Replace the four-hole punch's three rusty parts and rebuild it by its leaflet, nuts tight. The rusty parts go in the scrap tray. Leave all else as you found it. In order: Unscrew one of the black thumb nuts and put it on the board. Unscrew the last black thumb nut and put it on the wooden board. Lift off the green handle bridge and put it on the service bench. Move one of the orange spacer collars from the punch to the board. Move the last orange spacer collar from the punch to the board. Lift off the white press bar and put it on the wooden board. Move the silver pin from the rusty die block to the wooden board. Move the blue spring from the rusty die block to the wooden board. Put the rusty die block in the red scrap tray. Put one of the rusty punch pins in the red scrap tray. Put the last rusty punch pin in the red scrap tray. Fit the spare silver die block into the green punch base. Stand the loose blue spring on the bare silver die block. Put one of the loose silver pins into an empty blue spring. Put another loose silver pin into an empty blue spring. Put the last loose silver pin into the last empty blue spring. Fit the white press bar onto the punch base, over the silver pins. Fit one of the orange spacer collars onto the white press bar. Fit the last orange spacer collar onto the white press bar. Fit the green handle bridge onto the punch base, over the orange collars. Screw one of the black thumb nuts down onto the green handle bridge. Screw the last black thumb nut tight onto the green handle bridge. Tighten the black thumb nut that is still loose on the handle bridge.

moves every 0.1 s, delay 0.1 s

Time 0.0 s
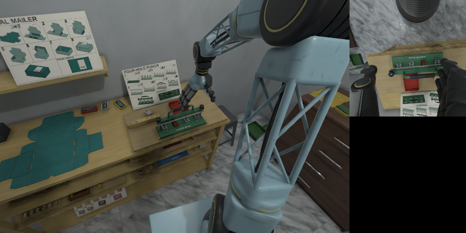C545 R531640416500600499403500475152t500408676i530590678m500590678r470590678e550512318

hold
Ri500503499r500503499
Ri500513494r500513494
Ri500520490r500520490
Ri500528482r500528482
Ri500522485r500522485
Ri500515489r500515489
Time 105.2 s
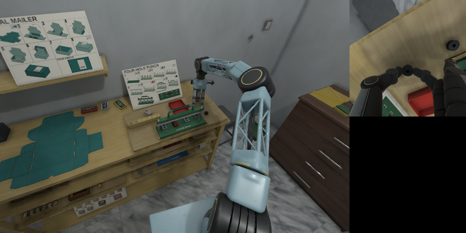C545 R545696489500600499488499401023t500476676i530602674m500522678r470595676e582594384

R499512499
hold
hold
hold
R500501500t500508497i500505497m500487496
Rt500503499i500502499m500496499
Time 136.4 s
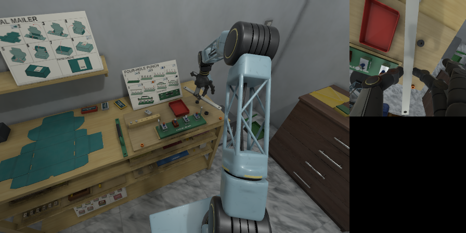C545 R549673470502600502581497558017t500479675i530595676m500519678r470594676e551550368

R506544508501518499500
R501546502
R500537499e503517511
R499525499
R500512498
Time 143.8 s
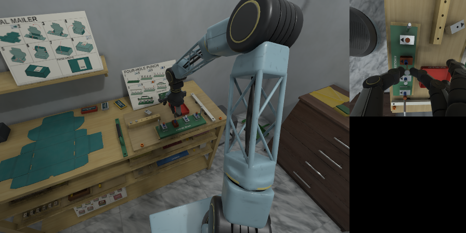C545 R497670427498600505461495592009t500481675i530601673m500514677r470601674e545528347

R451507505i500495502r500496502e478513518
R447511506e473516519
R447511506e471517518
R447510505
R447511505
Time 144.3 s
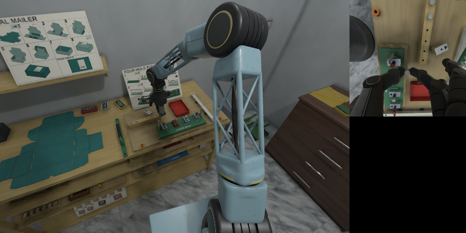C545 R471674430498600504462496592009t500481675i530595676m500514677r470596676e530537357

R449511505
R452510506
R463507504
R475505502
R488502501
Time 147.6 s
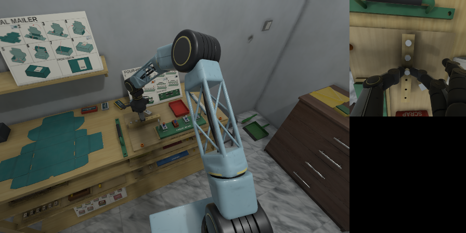C545 R444689433497600504461496592009t500481675i530595676m500514678r470596676e514552367

R500501500t500499500m500499500r500501500
Rm500501500r500501500
Rt500499500
Rm500501500
Rt500499500m500503500
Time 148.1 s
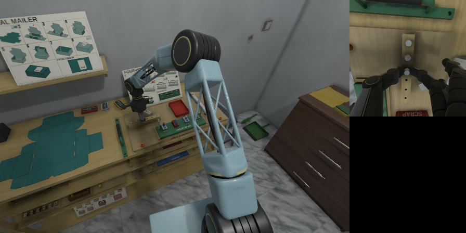C545 R444690433497600504461495592012t500479675i530595676m500514678r470596676e514552367

R500498500t500495500i500506497m500508500r500505497
R500493500t500493500i500517491m500511500r500516491
R500486500i500520489m500508500r500520487
R501479500t500498500i500519488m500503500r500518489
R505470500t500501501i500514490m500500501r500514489
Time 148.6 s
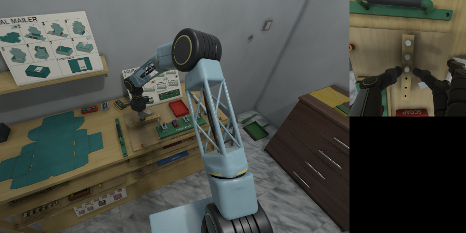C545 R444685433497600504461495592028t500473675i530611667m500524677r470612667e515549365

R511462499i500510492r500510492
R525469496i500507494
R540485495t500501500
R549497495e531485490
R551501495r500501499e531487490
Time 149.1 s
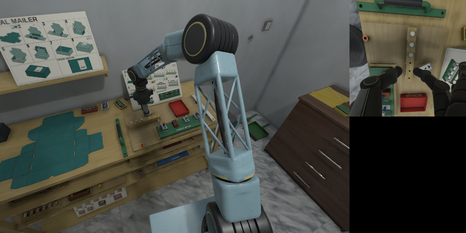C545 R458672432497600504461495592026t500474676i530624657m500524678r470624658e527538357

R550502494500500499500e528488489
R549502494
R550502494
R551502494
R547506494
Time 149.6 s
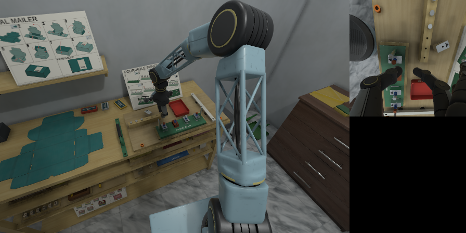C545 R485673428498600504461495592026t500474676i530624657m500524678r470624657e542531351

R542513495
R529518497
R514518499500499499500
R503513499
hold
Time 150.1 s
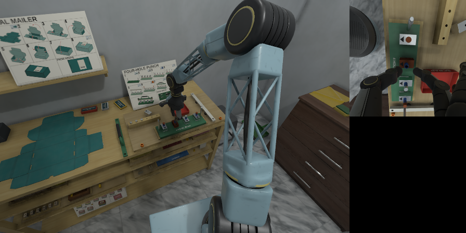C545 R501680426498600504460495592026t500474676i530624657m500524678r470625657e547532352

R500500500
hold
hold
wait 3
R501507500t500503500m500497500
R501513499500501500500t500505500m500494500
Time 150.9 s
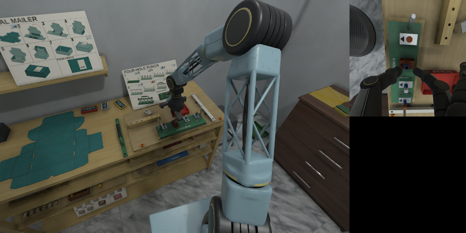C545 R501681426498600504460495592026t500474676i530624657m500524678r470625657e546533352

R501515499t500505500
R501511499t500505500m500494500
R500506500t500505500m500494500
Rt500505500m500494500
R500500500t500505500m500494500
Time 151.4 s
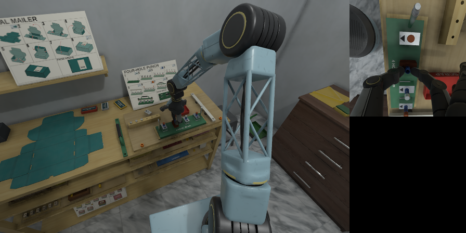C545 R501687426498600504461495592012t500481676i530624657m500516679r470625657e546535355

Rt500502499i500499501m500496498r500499501
R500498500t500505498i500495504m500491496r500495504
R499494500t500507496i500493506m500487493r500493506e505499499
R497489504i500492506m500488495r500492506e505499498
R496487510t500509497i500492506m500487495r500492506e501500500
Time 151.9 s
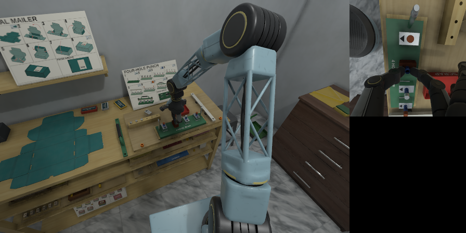C545 R501685426498600504461495592009t500482676i530620661m500514678r470620661e547534354

R487493523i500492506r500492506
R480502535i500492505r500492505
R477508542499500500500t500508497i500492505r500492505
R477511541i500492505r500492505
R483523529i500492505r500492505
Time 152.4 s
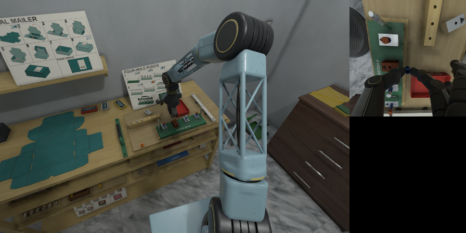C545 R492685443498600503461497592008t500482676i530608669m500514678r470608669e542545365

R491534516i500492505r500492504
R497532506i500491504r500491504
R499522501i500493503r500493504
R500511499
hold
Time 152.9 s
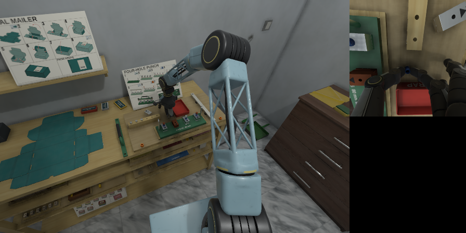C545 R488699449498600503461496592008t500483676i530596675m500514678r470597675e538555373

hold
hold
R500501500t500506498m500490496
R500502500t500502499m500497499
Rt500499500m500501500
hold
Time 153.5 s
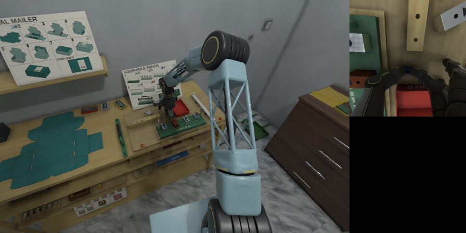C545 R488699449498600504461496592009t500482676i530595676m500515678r470595676e538554373

Rt500499500
Rt500498500m500500499
R500498500t500496500m500502499
R500493500t500491500i500510495m500507499r500510495
R500484499t500488500i500516491m500511500r500517491e506492494
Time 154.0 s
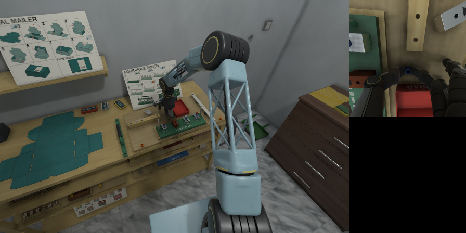C545 R488698449498600504461496592014t500480675i530595676m500517678r470595676e538554372

R501477498t500488500i500517490m500512500r500521487
R504468495t500488500i500516490m500511500r500519487
R507463488t500489500i500512492m500511500r500513489
R515474474t500488500i500510492m500511500r500509493
R521491462i500507494m500510500
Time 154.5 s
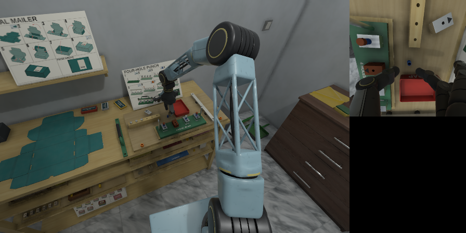C545 R491683445498600504461495592047t500464676i530619662m500534678r470621660e542542363

R523502459m500506500
R521505462r500501499
R515510474e509493492
R508513487
R503510495
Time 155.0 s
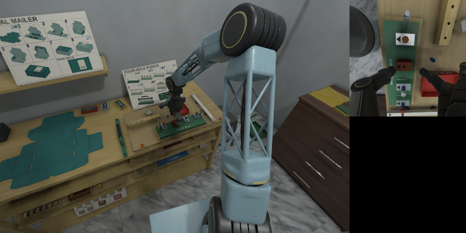C545 R501685427498600504461495592061t500457675i530624657m500541678r470624657e547535355

R500503499
hold
R500500501499500500500
R500500500
hold
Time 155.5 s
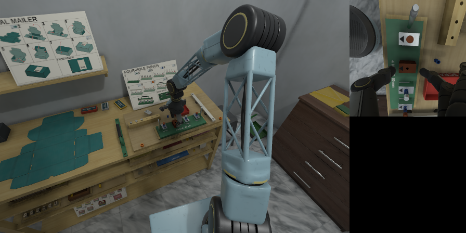C545 R501687426498600503461496592061t500457675i530624657m500541678r470625657e547536356

hold
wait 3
R501507500t500503500m500497500
R501514501500500499500t500505500m500495500
R501515501
R500512500t500505500m500495500
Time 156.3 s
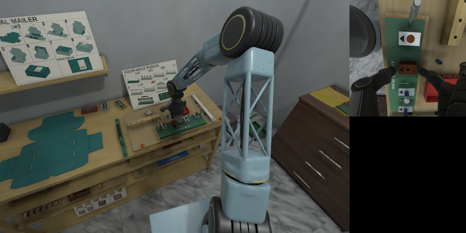C545 R501691426499600503461497592055t500459676i530624657m500538678r470625657e546538358

R499506499t500504500m500495500
Rt500504500m500495500
Rt500504500m500495500
R501500500t500504499m500493498r500499501
Rt500515496i500494505m500477493r500494505
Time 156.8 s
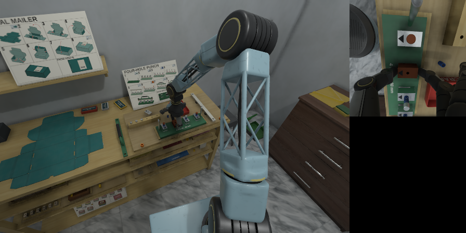C545 R501693426499600503461497592047t500464676i530624657m500534678r470625657e545539359

Rt500525492i500493506m500462485r500493506
R500497500t500528490i500493506m500458482r500493506
R500495500t500529490i500492506m500458482r500492506
R500492500i500492506r500492506
R500489500i500492506r500492506
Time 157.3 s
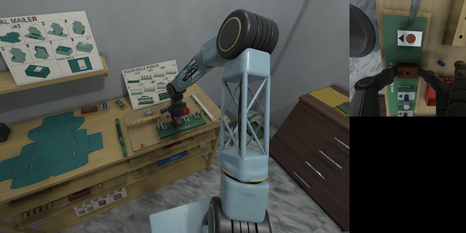C545 R501692426499600503461497592043t500465675i530614665m500532677r470614666e545538358

R501483502i500492505r500492505
R502479507i500492505m500458482r500492505
R505482522i500492505r500493504
R509489537i500492504r500493504
R512496545500500500500
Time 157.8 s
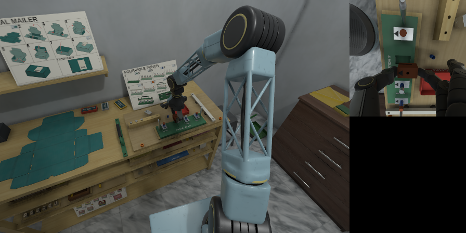C545 R503683435499600503461497592043t500465675i530602673m500532677r470603673e548538358

R513501547i500496502r500495503e510524523
R513502548i500495502r500496502
R513503549
R511502546
R510502542
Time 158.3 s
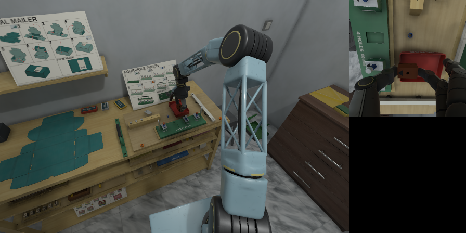C545 R510685461499600502461497592043t500465675i530595676m500532677r470597676e551553371

R509501533
R506501522
R502499510r500499500
hold
hold
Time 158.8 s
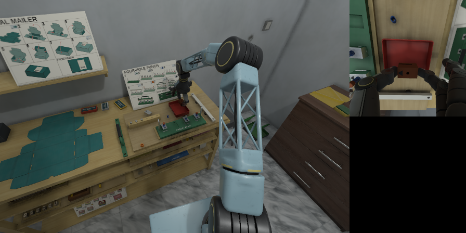C545 R513685472499600503461497592043t500465675i530595676m500532677r470596676e551560376

Rr500498500
hold
R500499500
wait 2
R500505500
R500512499
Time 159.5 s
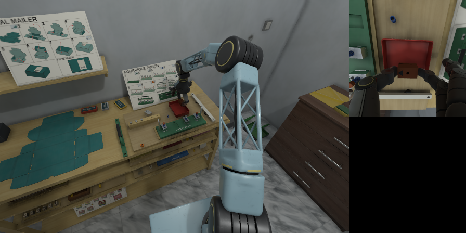C545 R513686472499600503461497592043t500465675i530595676m500532677r470594676e551560376

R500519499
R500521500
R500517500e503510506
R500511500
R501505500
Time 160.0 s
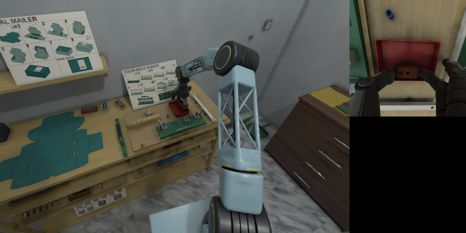C545 R513696472499600503461497592043t500465675i530595676m500532677r470594676e551565379

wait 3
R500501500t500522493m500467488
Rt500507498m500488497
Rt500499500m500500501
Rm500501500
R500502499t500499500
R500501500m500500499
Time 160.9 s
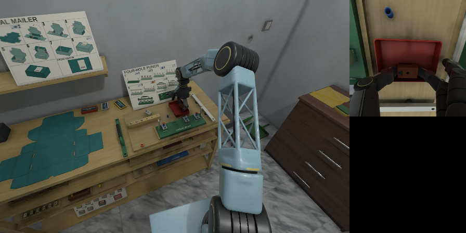C545 R513696472499600503461497592047t500463675i530595676m500534678r470594676e551565379

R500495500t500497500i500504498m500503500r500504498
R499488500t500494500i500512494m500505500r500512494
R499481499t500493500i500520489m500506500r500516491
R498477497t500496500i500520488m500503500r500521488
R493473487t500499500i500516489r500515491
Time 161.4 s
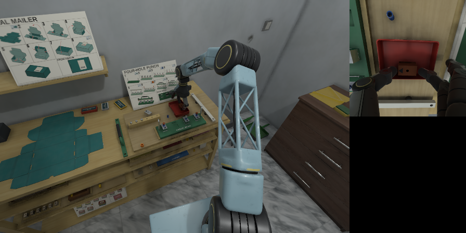C545 R513691472499600503461496592058t500458675i530609669m500539678r470606670e551561377

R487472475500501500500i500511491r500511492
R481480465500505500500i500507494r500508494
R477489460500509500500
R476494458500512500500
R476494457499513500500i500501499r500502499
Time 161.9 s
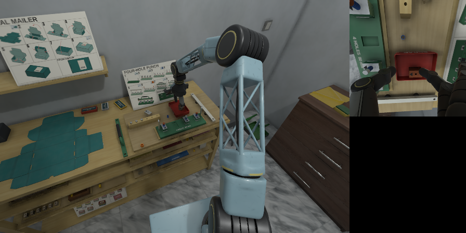C545 R504680455499600505470495595058t500458675i530623658m500540678r470624658e545545365

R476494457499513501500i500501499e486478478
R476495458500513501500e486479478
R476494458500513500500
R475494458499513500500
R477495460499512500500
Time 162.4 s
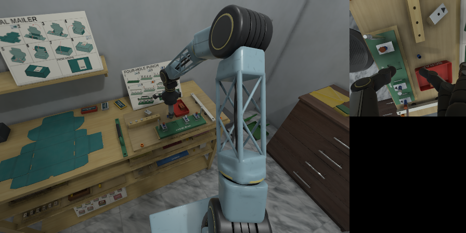C545 R490677432500600506495494600058t500458675i530624657m500540678r470624658e535532352

R480497464500511500500
R486504475500509500500
R493510487499506500500
R498509496
hold
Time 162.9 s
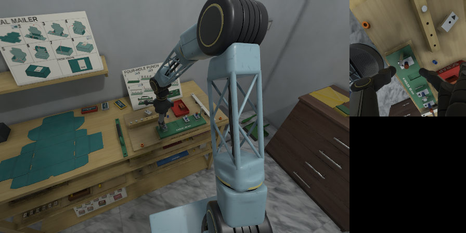C545 R482679418501600505512495599058t500458675i530624657m500539678r470624658e529529346

hold
hold
hold
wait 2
R500501500t500503500m500497500
R500503500t500504500m500495500
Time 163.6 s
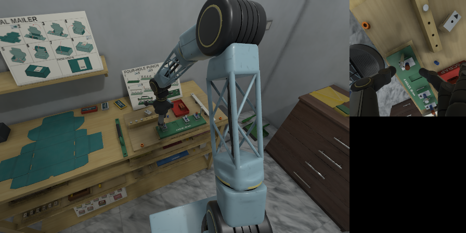C545 R482679418501600505512495599058t500458675i530624657m500539678r470624658e529529347

R500504501
R501504501t500504500m500495500
R501503500t500504500m500496500
R501503499m500496500
R500504500t500504500m500496500
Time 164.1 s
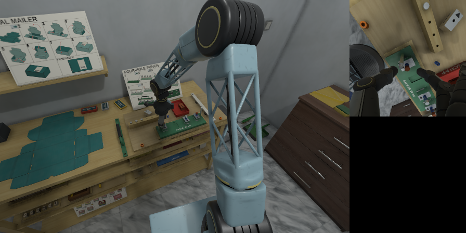C545 R483681418501600505512495599046t500463675i530624657m500532678r470624658e529530348

R500504500t500504500m500496500
R500503500m500496500
R500503500t500504500m500496500
R500503500t500504500m500496500
R500504500m500496500
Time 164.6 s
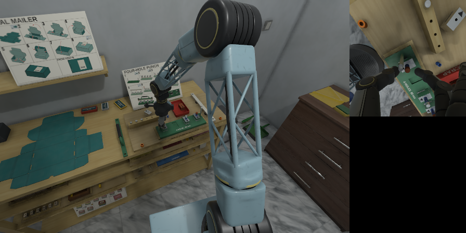C545 R483683418501600505512495599035t500468675i530624657m500527678r470624658e528531349

R500503500t500504500m500496500
R500503500t500504501m500496501
Rm500496501
Rt500504500m500495500
Rt500505500m500494500
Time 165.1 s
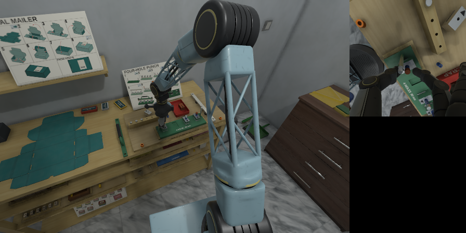C545 R483685419501600505512495599024t500473676i530624657m500521679r470624658e528531350

Rt500505500m500494500
Rt500505500m500494500
Rt500505500m500494500
Rt500505500m500494500
Rt500501500m500498499
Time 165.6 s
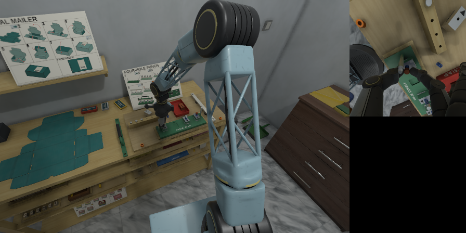C545 R483685419501600505512495599012t500479676i530624657m500514679r470624658e528531350

R500498500t500504498i500498502m500491496r500499500
R500495500t500509496i500493506m500483492r500496504
R500491500t500513495m500479490r500492506
R500488500i500492506r500492506
R500484500t500513495i500492506m500480491r500492506
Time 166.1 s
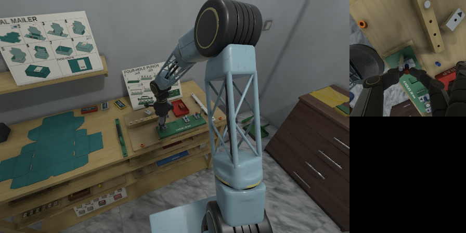C545 R482681419501600505512495599009t500480676i530618663m500512678r470615665e528530348

R501480500i500492506r500492505
R501478500i500492505r500492505e508492490
R501479501i500492505r500492505
R504483508500500501500i500492505r500492505
R509489517500499502500i500492505r500492504
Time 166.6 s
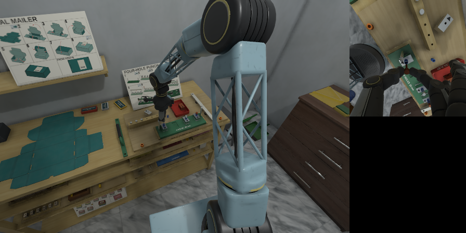C545 R483670420500600506512494599009t500480675i530606671m500512678r470604672e532526343

R515500528499496504500i500492504r500495502
R520510536499493506500
R522514540499492508500r500496502
R522514540499492508500i500496502
R523514540499492508500
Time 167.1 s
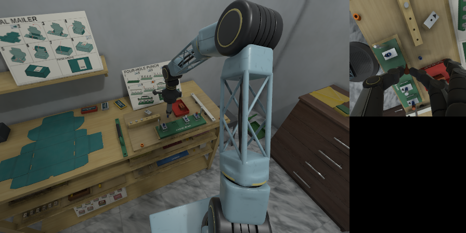C545 R493674439489599503500497600009t500480675i530597675m500512678r470597676e545536356

R522515539498492508500
R522514538499493508500
R519513534499494508500e532534524
R514509526499495506500e524528518
R510506517499497503500e514519512
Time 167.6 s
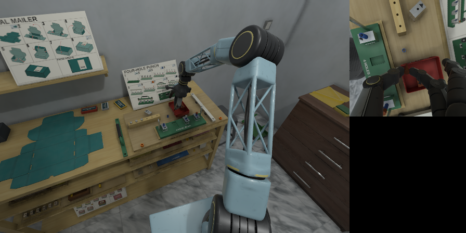C545 R503681457475597497487500599009t500480675i530595677m500512678r470595676e561553369

R504502508500499501500
R501501502
hold
hold
hold
hold
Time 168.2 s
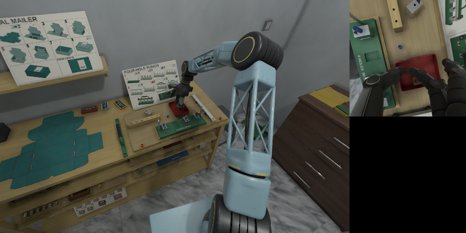C545 R505682459475597496486500599009t500480675i530595677m500512678r470595676e563556371

hold
R499508500
R499517500
R500521500
R500519500
R500511500
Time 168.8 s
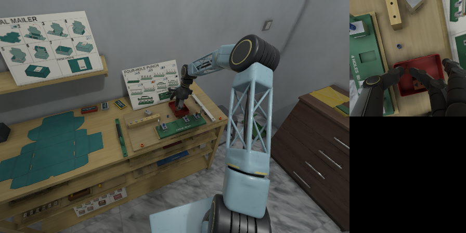C545 R504690459475597496486500599009t500480675i530595677m500512678r470595676e562560374

hold
hold
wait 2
Rt500506498m500490496
R500501500t500499500m500499500
Rm500501500
